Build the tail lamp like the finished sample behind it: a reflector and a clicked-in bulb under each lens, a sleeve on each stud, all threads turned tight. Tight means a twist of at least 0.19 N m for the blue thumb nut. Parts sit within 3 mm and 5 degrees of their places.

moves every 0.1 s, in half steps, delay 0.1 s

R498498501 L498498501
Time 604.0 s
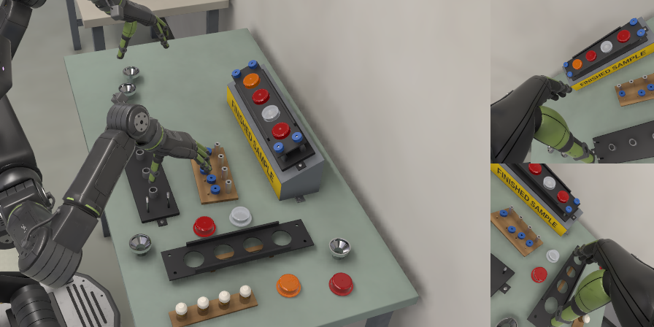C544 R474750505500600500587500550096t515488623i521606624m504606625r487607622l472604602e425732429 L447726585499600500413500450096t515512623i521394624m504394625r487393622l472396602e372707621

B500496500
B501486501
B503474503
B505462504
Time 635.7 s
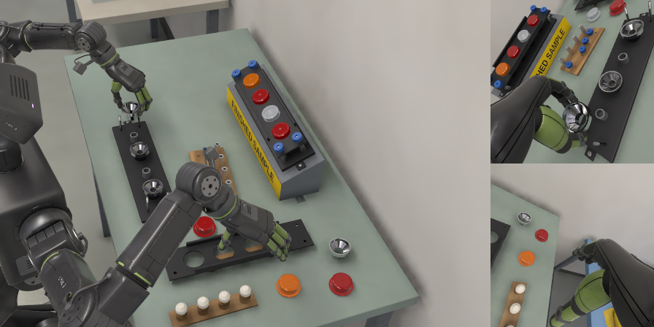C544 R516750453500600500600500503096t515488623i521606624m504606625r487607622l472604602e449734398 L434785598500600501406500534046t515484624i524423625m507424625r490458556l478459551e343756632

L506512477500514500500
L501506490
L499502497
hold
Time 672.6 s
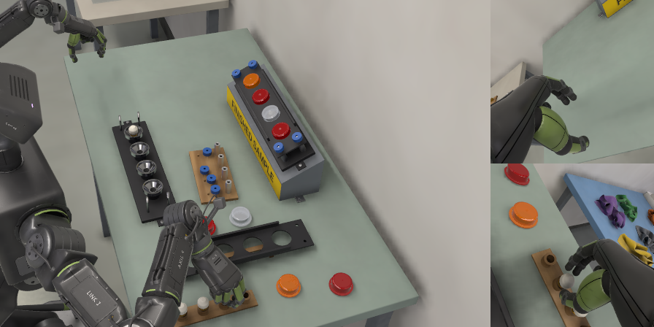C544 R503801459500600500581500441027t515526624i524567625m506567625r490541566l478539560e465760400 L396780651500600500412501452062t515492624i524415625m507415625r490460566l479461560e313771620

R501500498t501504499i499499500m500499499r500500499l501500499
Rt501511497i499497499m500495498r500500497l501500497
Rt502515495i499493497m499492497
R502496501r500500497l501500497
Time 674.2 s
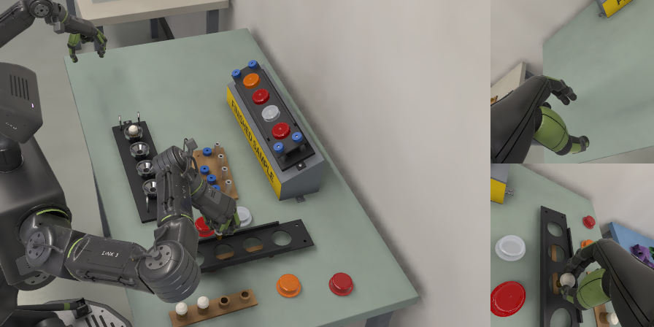C544 R498789501500600499599500487017t515531624i524563625m506563625r490542557l478541552e479735428 L396780651500600500412500452062t515492624i524415625m507415625r490460566l479461560e313771620

R449494586502464501500e511476564
R442496580502462501500e507478563
R437496578502462501500e502478564
R435496576502462501500e499480567
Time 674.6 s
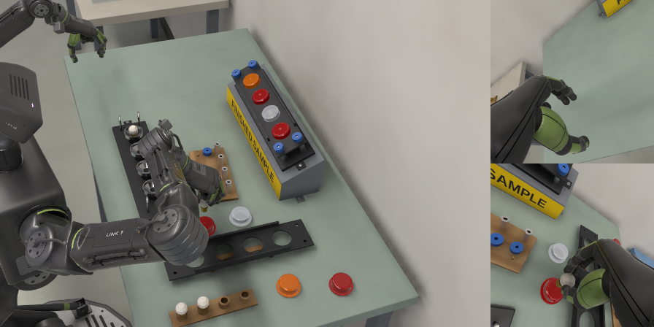C544 R487788520500600500599500514017t515531624i524563625m506563625r490542556l478542551e481728443 L396780652500600500412500452062t515492624i524415625m507415625r490460566l479461560e313771620

R435496576502464501500
R437496576502464501500
R437498576500462500500t500514496r499501499
R437496576500462500500e492490571
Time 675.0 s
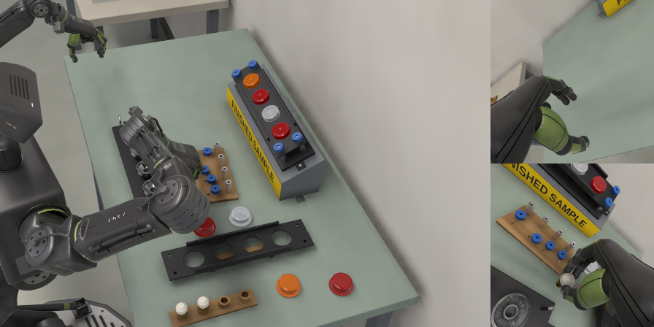C544 R473787538500600500591500541017t515531624i524563625m506563625r490542556l478542551e481725458 L396780651500600500412501452062t515492624i524415625m507415625r490460566l479461560e313771620

R437494578502464501500e487492572
R435496578502464501500e488498570
R435498576502464501500e486502569
R436496574502464501500e484504568
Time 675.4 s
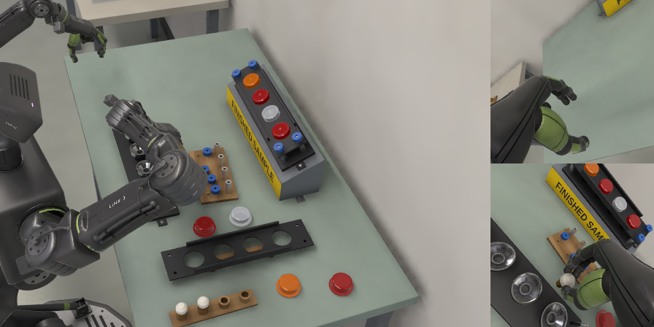C544 R459787555501600500576500565017t514531624i524563625m506563625r490543556l478542551e479723474 L396780652500600500412500452062t515492624i524415625m507415625r490460566l479461560e313771620

R439496571502464501500e483508566
R445496566502468501500e483510560
R459496550500476500500e485508546
R473496531500484500500e490506530
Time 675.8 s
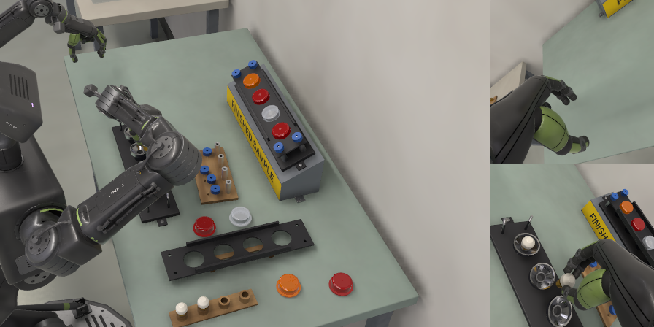C544 R444786573501600500555500583017t514531624i524563625m506563625r490543556l478542551e474725490 L396780652500600500412500452062t515492624i524415625m507415625r490460566l479461560e313771620

R489496513502492501500e496504513
R497498501
hold
hold
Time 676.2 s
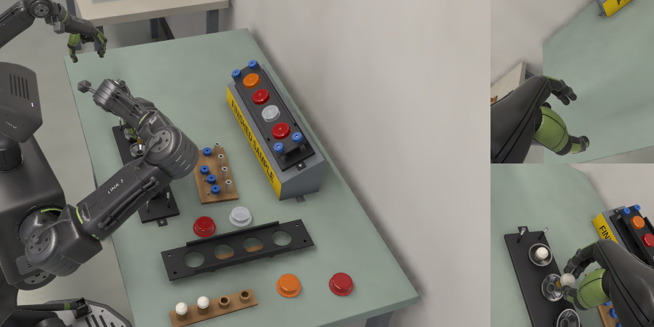C544 R442786576501600500550500586017t514531624i524563625m506563625r490543556l478542551e474726492 L396780651500600500412500452062t515492624i524415625m507415625r490460566l479461560e313771620

hold
hold
R499516496
R499534496
R499542496498500499500
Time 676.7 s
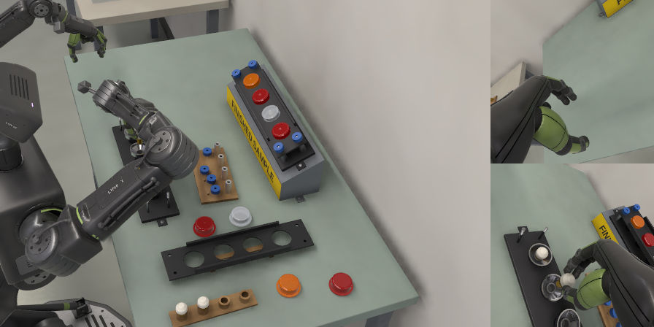C544 R442787576501600500551499586017t514531624i524563625m506563625r490543556l478542551e474726492 L396780652500600500412501452062t515492624i524415625m507415625r490460566l479461560e313771620

R499542496
R499536497
R499530497
R499516497
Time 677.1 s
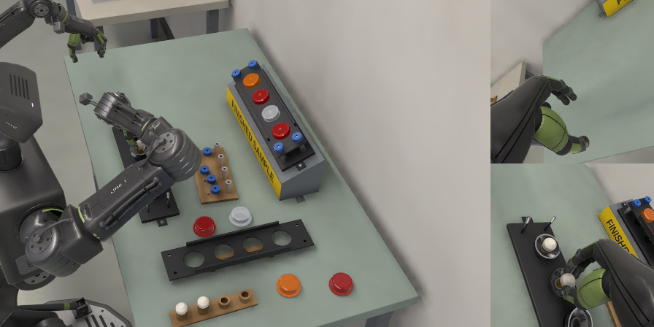C544 R442796575501600499551500586017t514531624i524563625m506563625r490543556l478542551e475730495 L396780652500600500412500452062t515492624i524415625m507415625r490460566l479461560e313771620

hold
hold
R501500498t501511497i499495499m500495499
R501496498t500504499i500498499m500498499
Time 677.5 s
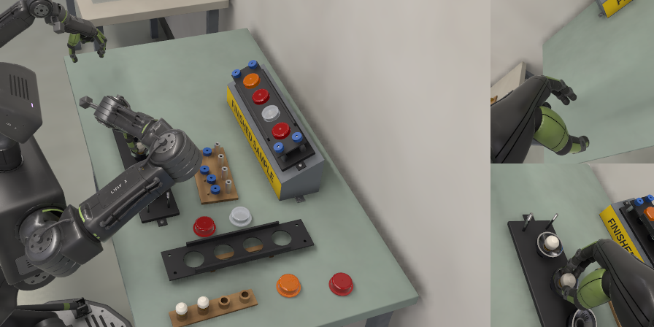C544 R442798575501600499551500586017t514531624i524563625m506563625r490543556l478542551e475731495 L396780651500600500412501452062t515492624i524415625m507415625r490460566l479461560e313771620

R501492498t500499500i500501500m500501500
R501490498t500497500i500503500m500503500e494490500
R501482496t500495500i500505500m500505500
R501472496t501494500i500506500m500506500r500498504l500499504
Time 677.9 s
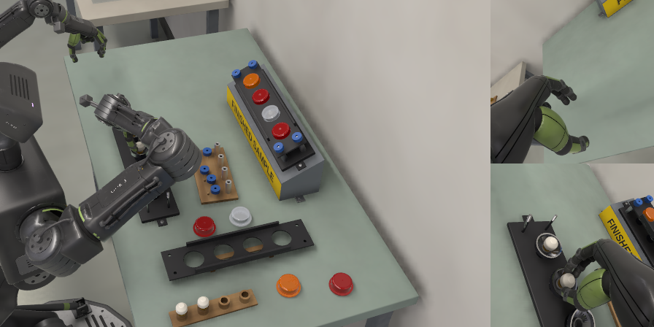C544 R442797575501600499551500586022t514528624i524565625m506565625r490543556l478542551e475730495 L396780652500600500412500452062t515492624i524415625m507415625r490460566l479461560e313771620

R501450498r500499504l500499503
R501430498r500498507l501498506
R501420498l501499503
R499426497r500500503l500500503
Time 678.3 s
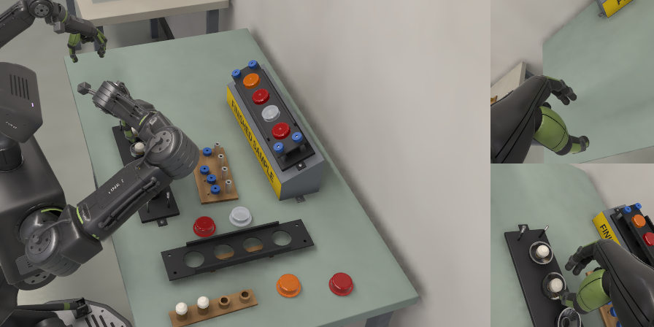C544 R442785575501600499551500586033t515523624i524570625m506571625r490541562l478540556e474726492 L396780652500600500412500452062t515492624i524415625m507415625r490460566l479461560e313771620

R499444497r500500502l500500502e486476491
R501462498r500500502
R501480498
Rr500500501l501500501
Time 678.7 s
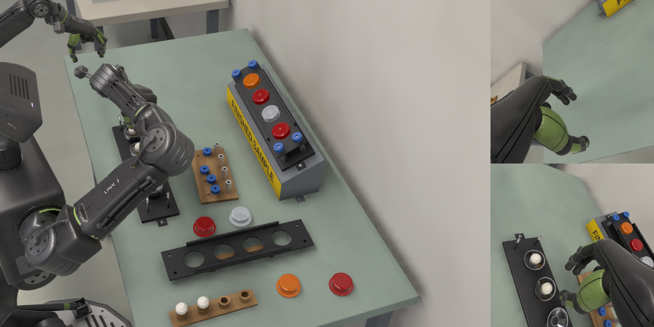C544 R442774575501600499551500586033t515523624i524570625m506571625r490540565l478539558e472721490 L396780651500600500412501452062t515492624i524415625m507415625r490460566l479461560e313771620

Rr500500501
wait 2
R506498496
R515494492502502501500
R528486486502506501500
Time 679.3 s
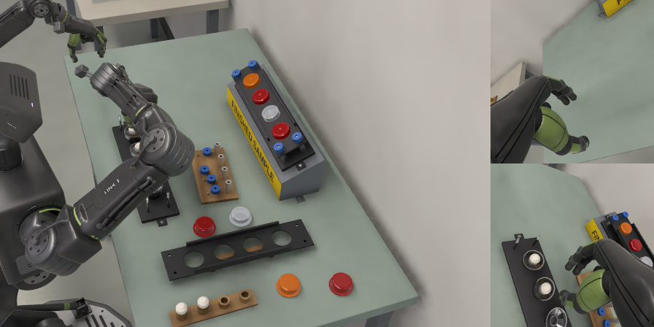C544 R442774575501600500551500586033t515523624i524570625m506571625r490540566l479539559e472721489 L396780652500600500412500452062t515492624i524415625m507415625r490460566l479461560e313771620

R543480478503510499500e519508473
R558476471504512499500e527514463
R572476460506514502500e531518449
R582474449506516500500e533520437
